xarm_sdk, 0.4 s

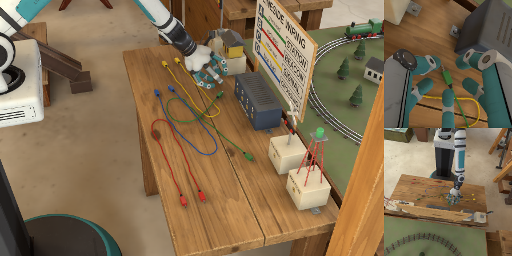R 740 168 71, 61 -10 -78, -41 -89 -20, 44, tips 0 -30 146, 29 -9 146, 18 24 146, -18 25 147, -29 -9 146. Base. Camera 293 -1123 997, 20 73 -65, 96 -27 0
arm.set_servo_cartesian([739.8, 167.5, 70.9, -165.9, -36.1, -32.9])
arm.set_gripper_position(234)
arm.move_thumb(0.0, -29.6, 146.5)
arm.move_index(28.9, -9.4, 146.2)
arm.move_middle(17.5, 23.9, 146.2)
arm.move_ring(-17.5, 24.5, 146.8)
arm.move_little(-28.9, -9.5, 146.5)
base.move(0.0, 0.0, 0.0)

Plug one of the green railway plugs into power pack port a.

arm.set_servo_cartesian([737.8, 163.9, 72.3, -168.2, -32.6, -13.6])
arm.set_gripper_position(237)
arm.move_thumb(0.0, -29.5, 145.9)
arm.move_index(29.0, -9.5, 146.1)
arm.move_middle(17.7, 23.9, 146.2)
arm.move_ring(-17.3, 24.5, 146.9)
arm.move_little(-29.0, -9.6, 146.4)
base.move(-0.1, 0.0, 0.0)
